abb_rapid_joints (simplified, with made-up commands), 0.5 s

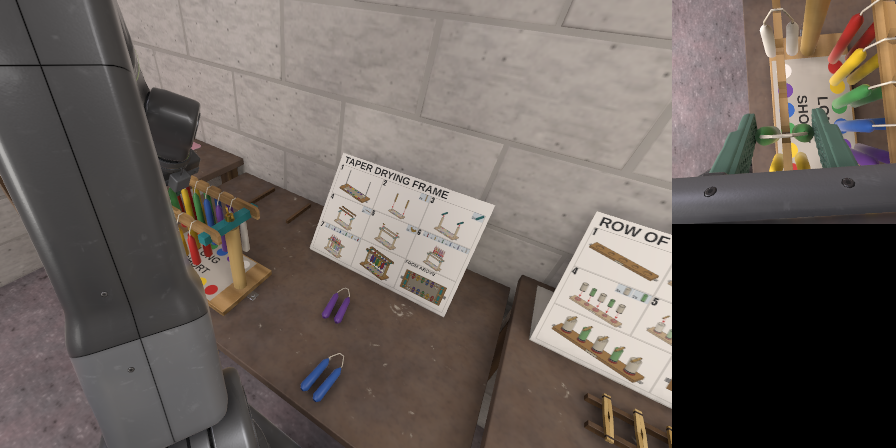R joints -60 27 93 24 37 -47, 328 449 259, 0 50 -87, 100 0 1, 47. Torso joints 448. Base. Camera 34 -148 649, 69 39 -61, 54 -84 8
MoveAbsJ [-59.6,26.6,92.5,24.4,37.0,-47.3], v10, fine, tool0;
g_MoveTo 46.8;
Set_torso [448.3];
Set_base [0.0,0.0,0.0];

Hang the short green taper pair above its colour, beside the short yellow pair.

MoveAbsJ [-59.1,33.0,94.9,31.0,29.3,-55.4], v150, fine, tool0;
g_MoveTo 43.9;
Set_base [0.0,0.2,0.0];
